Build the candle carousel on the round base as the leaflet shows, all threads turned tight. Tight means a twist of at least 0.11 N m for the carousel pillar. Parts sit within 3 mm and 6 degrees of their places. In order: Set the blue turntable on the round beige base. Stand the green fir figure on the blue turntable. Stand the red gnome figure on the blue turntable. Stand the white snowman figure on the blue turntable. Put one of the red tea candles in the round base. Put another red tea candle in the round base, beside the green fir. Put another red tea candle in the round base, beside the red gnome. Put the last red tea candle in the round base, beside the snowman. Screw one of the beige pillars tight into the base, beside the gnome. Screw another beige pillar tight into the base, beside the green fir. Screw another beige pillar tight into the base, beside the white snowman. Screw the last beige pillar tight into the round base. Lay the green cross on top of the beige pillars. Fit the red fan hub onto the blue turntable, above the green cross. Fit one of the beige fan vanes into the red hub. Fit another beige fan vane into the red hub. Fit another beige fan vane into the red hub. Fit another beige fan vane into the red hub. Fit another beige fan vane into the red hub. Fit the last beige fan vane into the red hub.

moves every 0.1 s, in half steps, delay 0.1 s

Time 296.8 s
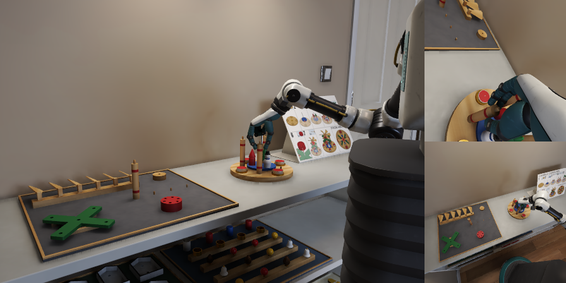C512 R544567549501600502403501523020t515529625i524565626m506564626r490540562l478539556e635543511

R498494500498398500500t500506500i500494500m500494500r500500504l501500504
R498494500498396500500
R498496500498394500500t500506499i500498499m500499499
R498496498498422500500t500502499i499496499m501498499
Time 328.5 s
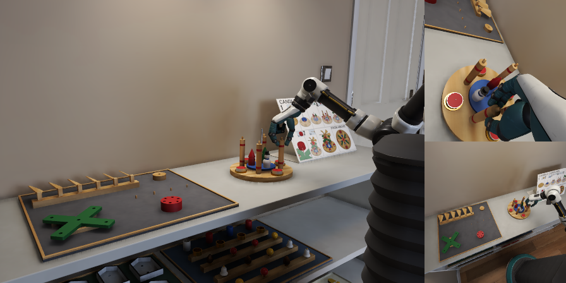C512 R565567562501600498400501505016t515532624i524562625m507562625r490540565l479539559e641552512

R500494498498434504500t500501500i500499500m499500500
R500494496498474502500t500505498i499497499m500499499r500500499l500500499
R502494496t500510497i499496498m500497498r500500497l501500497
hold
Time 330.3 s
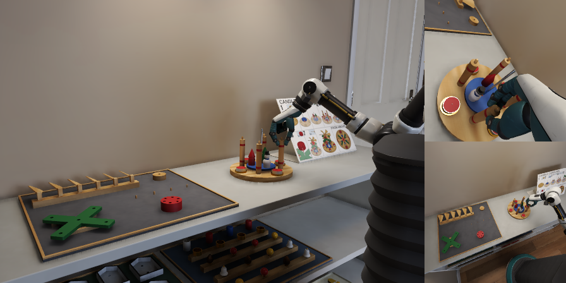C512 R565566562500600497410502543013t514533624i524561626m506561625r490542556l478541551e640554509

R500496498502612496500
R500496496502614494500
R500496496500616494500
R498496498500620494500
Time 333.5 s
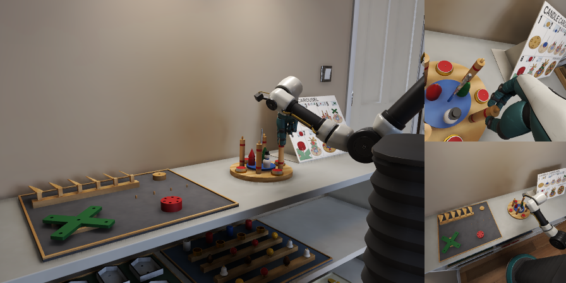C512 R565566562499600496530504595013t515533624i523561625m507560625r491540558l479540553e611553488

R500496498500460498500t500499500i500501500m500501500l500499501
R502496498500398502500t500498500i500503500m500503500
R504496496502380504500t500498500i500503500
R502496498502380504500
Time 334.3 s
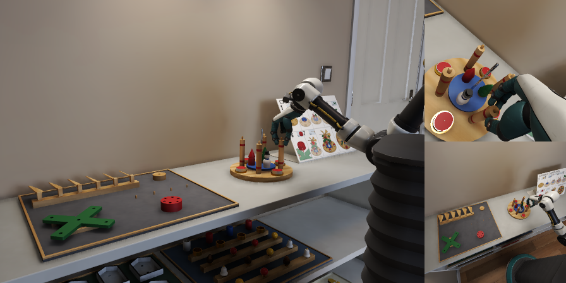C512 R565566562500600497430502571019t514530624i524564625m507564625r491540560l478539555e629558497

R502496496498386504500r499501504l500500503
R500496498498384504500t501505500i500495500m500495500r500501504l501500503
R500496500498382504500
R500494500498400506500t500505500i500494500m500501500
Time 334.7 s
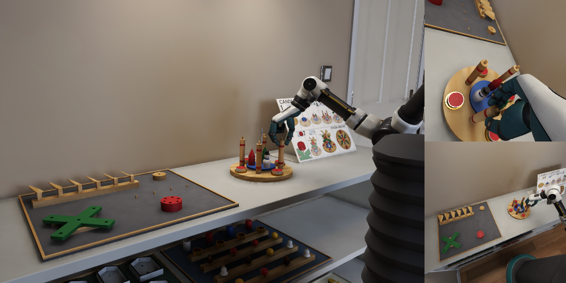C512 R565566562501600498400501502015t515532625i524562626m507562625r490540565l479539559e641551513

R500494498496442504500t500503499i500498499m500499499
R502496496498480502500t500507497i499497498m500497498r500500498l500500498
Rt500508497i499497498r499500497
Rt500506498m500498499l500500497
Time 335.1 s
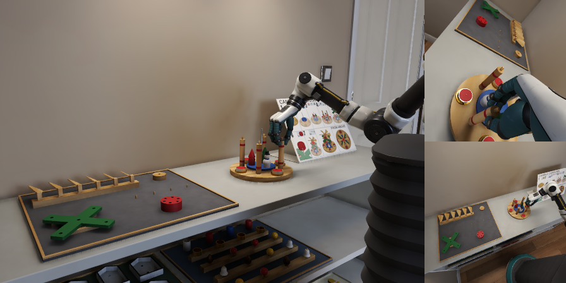C512 R565566562500600497406499466013t515533624i524561625m507561625r491541565l479539558e638544520

R500494498500506500500t500506499r500500497
R500496498500542498500m499497500r500500497l501500498
R502496496500586496500l501501498
R502496496500612496500r500501497l500501498
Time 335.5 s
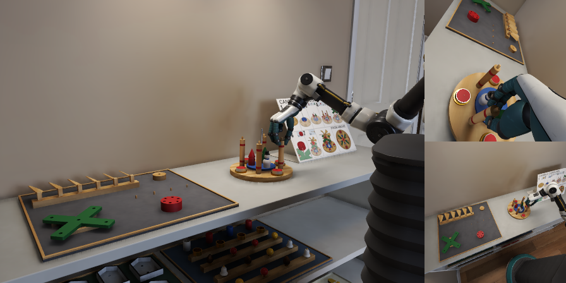C512 R565566562500600497401500483013t515533624i524561625m506561625r490540561l479539556e639546519

R500496496500616498500t501507498i499496499m500497498l500501498
R498496496500614498500t502508498i499495499m500496498r500501498l500501498
R498496496500612496500m500496498r500501498l500501498
R500496496500612494500
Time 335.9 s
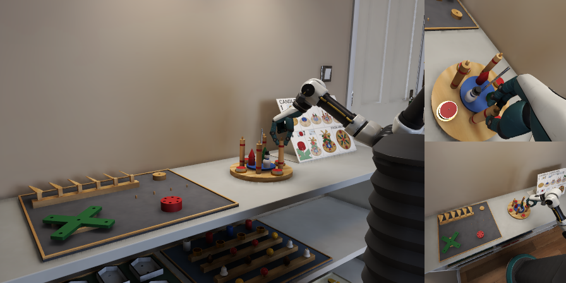C512 R565566562499600496413501550013t514533624i524561625m506561625r490541559l479541553e638556506

R500496498502614494500r500501498l500501498
R498496498502616494500
R498496496500620494500
R498496496500620492500
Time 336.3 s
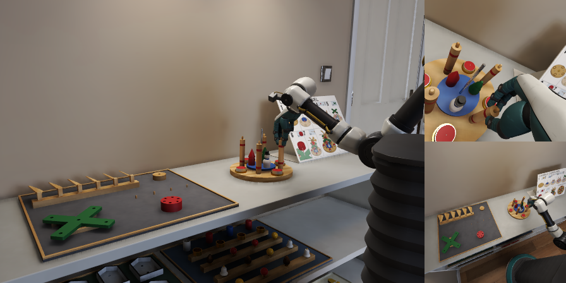C512 R565566562499600496474503597012t515533625i524560625m506560625r490542556l478542551e620557491

R498496498500622492500
R500496498500572494500t501505499i500498500m500499500
R500496498500484498500t501500500i500501500m500499500
R502496498500412502500t501498500i500503500m500502500
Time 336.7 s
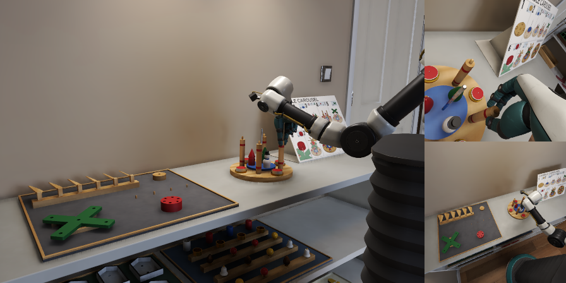C512 R565566562500600497544503590013t514532625i524560626m506561625r490542556l478542551e606550489

R504496496500382504500t501497500i500504500m500503500
R504496496500380504500
R500496498500380504500t500498500i500501500m500501500r500500501
R498498498500382504500t500499500r500498503l500499501
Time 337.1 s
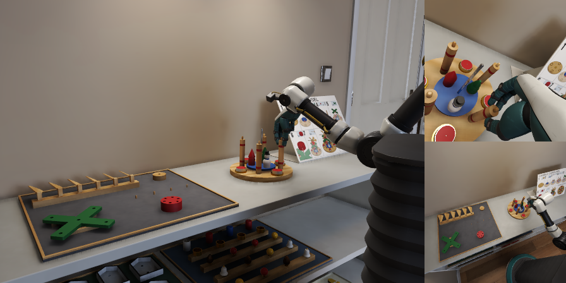C512 R565566562500600497469503595019t515529625i524564626m506563625r490542556l478542551e619557490

R498498498500386504500m500501500r500498506l501498505
R500498496500386504500r500499504l500498504
R502496496498386504500t500501500r500500503l500499506
R502496496498384504500t500507499i500495500m500496500r500500505l500499505
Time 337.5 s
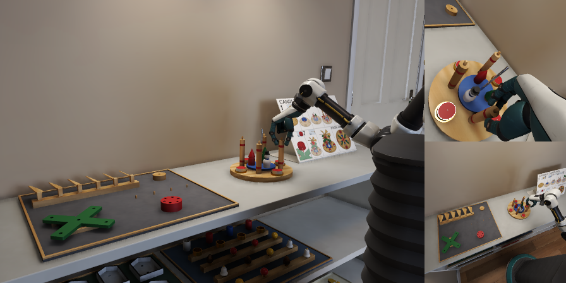C512 R565566562501600498411502546020t515529625i524564625m506564625r490541561l478540555e636556504

R500496498498380506500
R500494500498400506500t500506500i500494500m500496500
R500494498498478502500t500502499i499498499m500500499
R500496496498562498500t500506498i499497499m500498499r500500498l501500498
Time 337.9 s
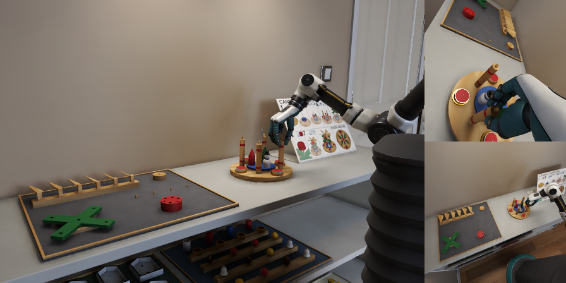C512 R565566562500600498403500477014t515532625i525561626m506561625r490540566l478539560e640547518

R502496494498610498500t500508497i499496498r500500497
R502494496500616498500t502507498l501500497
R500496498500616496500t503507498r500500497l501500497
R498496498500614496500t503507498i498495498m500496498r500500497
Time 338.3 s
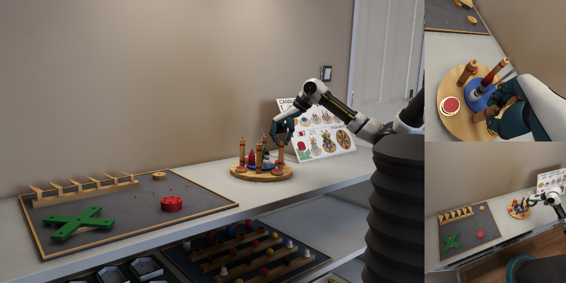C512 R565566562500600496410501544013t514534624i525561626m506562625r491540563l479539557e641554509

R498496496502614496500l500500498
R498496496502616494500t502508498r499500497l500500498
R498496498500618494500i499495499m500498499l500500498
R498496498500620494500
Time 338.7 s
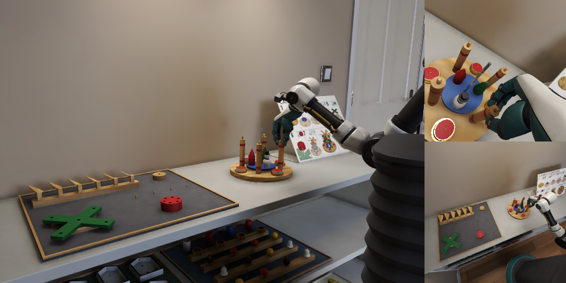C512 R565566562499600496468503595013t515533624i524561625m506561625r490540560l479539554e624558493

R498496498500622494500r500501498l500501498
R498496498500620494500t501508498i499496499
R500496498500558496500t501503499i500498499m500499500r500500499l501500500
R502496498500466498500t501500500i500501500m500501500r500499501l500499501
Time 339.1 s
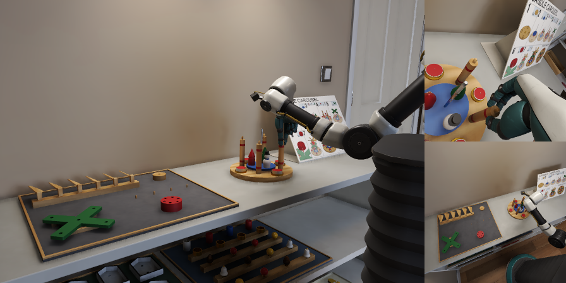C512 R565566562499600497544504590013t514533624i524561625m506561625r490541558l479540552e608551489

R502496498500402502500t501497500i500503500m500502500
R504496496502382502500m500502500
R502496496502382504500m500501500
R500496498500382504500
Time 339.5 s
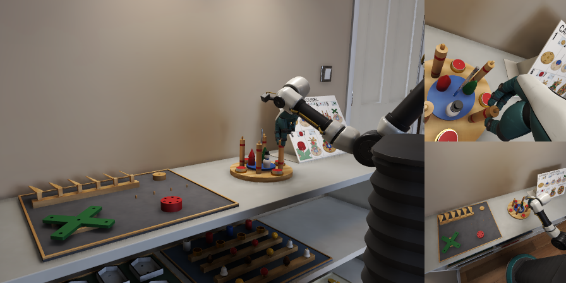C512 R565566562500600497495503600018t515530624i524563625m506563625r490540559l478539553e616556489

R498496498500384504500
R500496498500384504500i500501500r500500501l501500501
R500496496498386504500m500501500r500500503l500500503
R502496498498386504500r500500504l501500503
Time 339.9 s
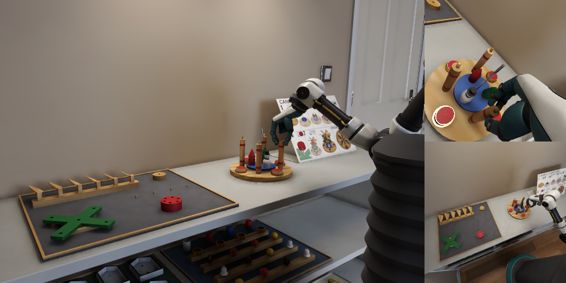C512 R565566562501600498419502559019t515530624i524564625m506563625r490540559l479539554e633557500

R500496498498384504500t500504500i500495500m501496501r500501506l500500505
R500496498498382504500m501496501
R500494498498396506500t500504500i500494500m500496500
R500494498498438504500t500501500i500498500m500498499
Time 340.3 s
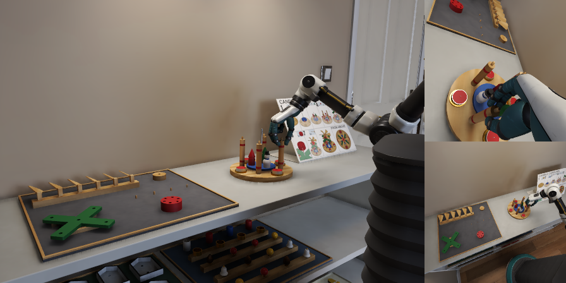C512 R565566562501600498400501493015t515532624i524562626m507562626r490540565l479539559e640549516

R502494498498476502500t501506498i499497499m500497498r500500499l501500499
Rt500508497i499497498m500497498r500500497l501500497
Rt500507498m500498499
R500494498500504500500t500505499r500500497l501500497
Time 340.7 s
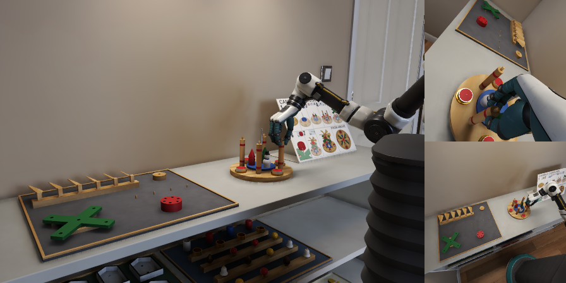C512 R565566562500600497406499466013t515533624i524561626m507561625r490541564l479539557e638544520

R500496498500538498500r500500497
R500496496500582496500l500501498
R502496496500610496500r500501497
R502496496500616498500t501506498m499496498l500501499
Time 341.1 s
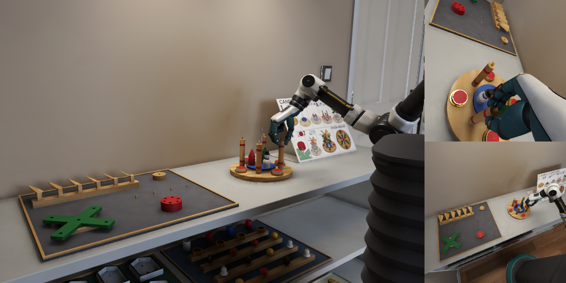C512 R565566562501600497400501501013t515533624i524561625m507561625r490540561l479540555e641548517

R500496496500614498500t501507498i499496499r500501498l500501498
R500496496502612496500t501507498m500495498r499501498
R500496496502612494500r499501498l500501498
R500496496500614494500
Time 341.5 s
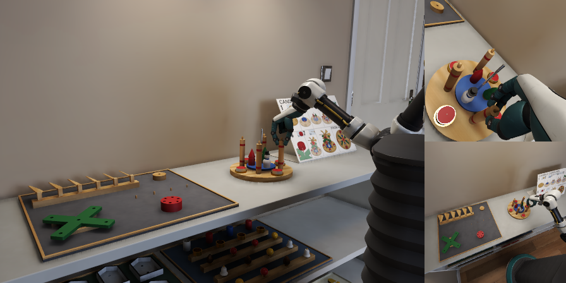C512 R565566562499600496423502564013t515533624i524561625m506561625r490542558l479541553e635557502

R500496496500618494500t501508498r500501498l500501499
R500496496500620494500
R498496496500622494500
R498496498500620494500
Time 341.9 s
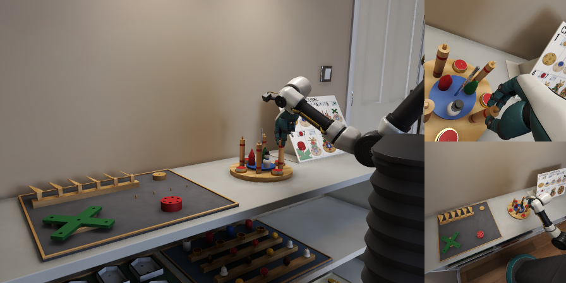C512 R565566562499600496502504600013t515533624i524561625m507560625r490543556l478542551e616556489

R500496498502578494500t501504499i500498500m500498500
R500496498502492498500t500501500i501500500m500499500
R502496498500418502500t501498500i500502500m500502500
R504496498500384504500t501498500i500503500m500503500
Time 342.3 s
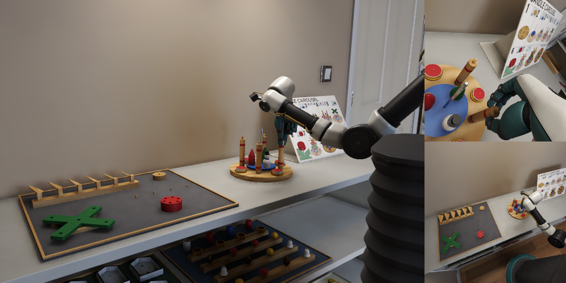C512 R565566562500600497531503595014t515532625i524561625m507561625r490543556l478542551e607550489

R502496498500380504500
R500496498500380504500
R498496496500384504500r500499502l500499501
R500496496500384504500l500500503
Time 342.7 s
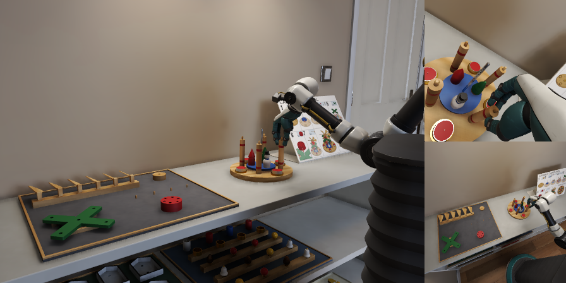C512 R565566562501600497453503588019t515530624i524563626m507564625r490543556l478542551e623558492

R500496496500386504500i500501500r500498506l501498505
R502494498498386506500m500501500r500499504l500499503
R502496496498384506500t500505500i499494500m500494500r500499507l501498506
R500496498498382506500i499494500m500494500
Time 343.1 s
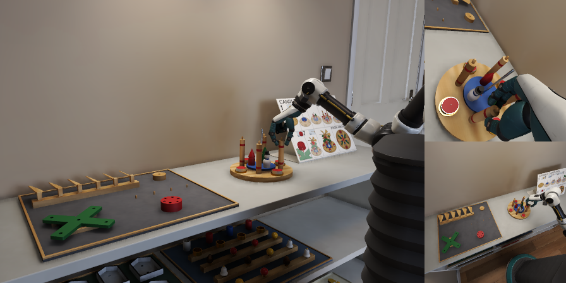C512 R565566562501600497404502529019t515530624i524564626m507564626r490541561l478540556e639554508

R498494498498396506500t500505500i500499500m500497500
R500494496498470502500t500503499i500497499m500498499
R502496496498556500500t500507497i499495498m499497498r500500499l500500498
R502496494498606498500t500509497m499496498r500500497l501500497
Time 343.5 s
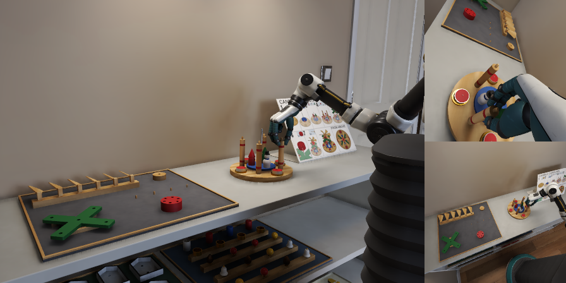C512 R565566562501600497401500486014t515532625i524561626m507561626r490540566l479539560e640546518

R502496494500616498500t501508498
R500496496500616496500i499495499r500500497l501500497
R498496496500614496500t502508498m500495498r500500497
R498496498500614494500l500500498
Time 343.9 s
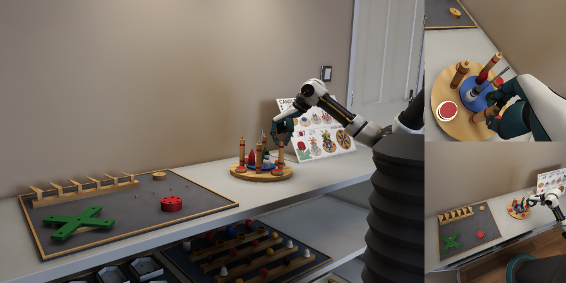C512 R565566562499600496419502559013t514533624i524561626m506561626r490540562l479539556e638556505

R500496498500614494500i499495498r500500497l500500498
R500496496502618494500l500501498
R500496496502620494500
R498496496500622494500t502509497r500501498l500501498
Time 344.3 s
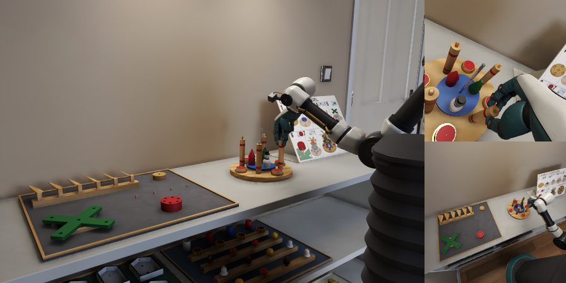C512 R565566562499600496486503599012t515533624i524561625m506560625r490540559l479540554e620557490

R498496498500620494500
R498494498500564496500t501504499i500498499m500498499r500500499
R500494498500476498500t500500501i500501500m500501500r500499501l500500501
R502494498500406502500t500498500i500503500m500503500
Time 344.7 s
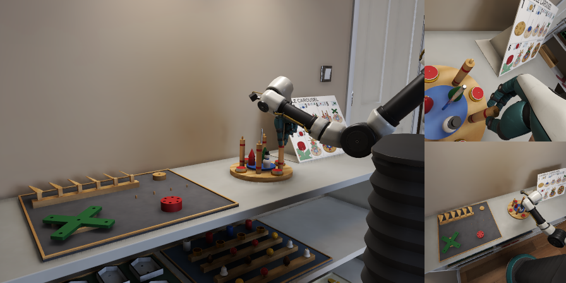C512 R565566562499600497545503589013t514532624i524560625m506560625r490541558l479540552e606550489

R504496496502380504500t500497500i500504500m500503500
R502496496502378504500
R500496498500380504500t500499500m500502500r500500501l500500501
R498496498500384504500r500500503l500500502
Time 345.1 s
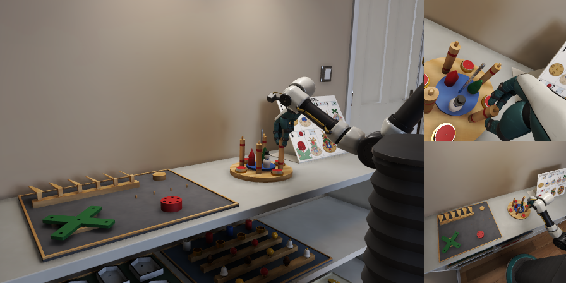C512 R565566562500600497467503594020t514529625i524564625m506563625r490540559l478540553e619557490

R500496498500386504500t501500500r500500504
R502496496500386504500l500500502
R502496498498386504500r500500502
R500496498498384504500t500506500i500496500m500495500r500500504l501499504
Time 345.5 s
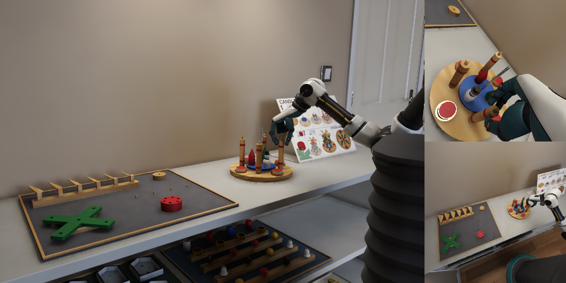C512 R565566562501600498410502544020t515529625i524565625m506564625r490540563l478540556e637556504

R500496498498382506500
R500494498498392506500i500495500m500495500
R500494498498434504500t500502499i499500500m500499499
R500494498498472502500t500506498i499498499m500497498r500501499
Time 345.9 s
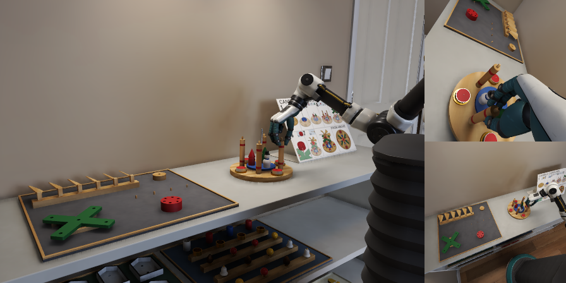C512 R565566562500600498404500471014t515532625i524562626m506561626r490540566l479539559e639546518

Rt500510497i499497499m500497498r500500497l500500497
Rt500507498i500497499m500498499
R500494498500502500500r500500497
R500496496500534498500m500497499r500500497l500500498
